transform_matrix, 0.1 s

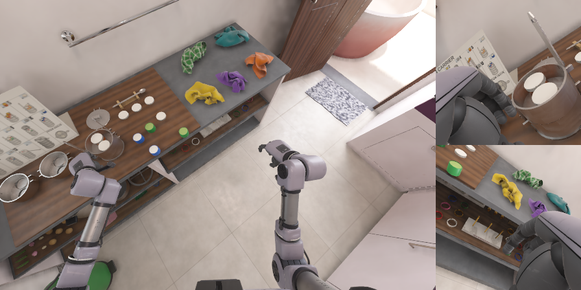R 420 -220 173, 4 2 -100, 91 42 4, 39, tips 15 9 124, 24 84 125, 5 44 74, -11 40 66, -27 37 59. L 420 517 161, 19 21 -96, -66 -70 -28, 32, tips 15 -23 124, 23 -71 125, 5 -70 125, -13 -70 122, -33 -71 109. Base. Camera 216 -2 856, 36 -1 -93, -3 -100 0
right matrix: -0.422 0.906 0.039 0.420 0.907 0.421 0.018 -0.220 -0.001 0.043 -0.999 0.173; gripper: 0.039; thumb: 0.015 0.009 0.124; index: 0.024 0.084 0.125; middle: 0.005 0.044 0.074; ring: -0.011 0.040 0.066; little: -0.027 0.037 0.059
left matrix: 0.731 -0.656 0.187 0.420 -0.682 -0.700 0.212 0.517 -0.009 -0.283 -0.959 0.161; gripper: 0.032; thumb: 0.015 -0.023 0.124; index: 0.023 -0.071 0.125; middle: 0.005 -0.070 0.125; ring: -0.013 -0.070 0.122; little: -0.033 -0.071 0.109
base: 0.000 0.000 0.000

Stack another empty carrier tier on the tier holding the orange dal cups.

right matrix: -0.421 0.906 0.040 0.420 0.907 0.421 0.016 -0.220 -0.003 0.043 -0.999 0.173; gripper: 0.040; index: 0.024 0.084 0.126; ring: -0.012 0.040 0.065
left matrix: 0.777 -0.603 0.179 0.409 -0.629 -0.742 0.233 0.564 -0.008 -0.294 -0.956 0.151; thumb: 0.015 -0.024 0.124; index: 0.023 -0.070 0.126; little: -0.033 -0.072 0.109
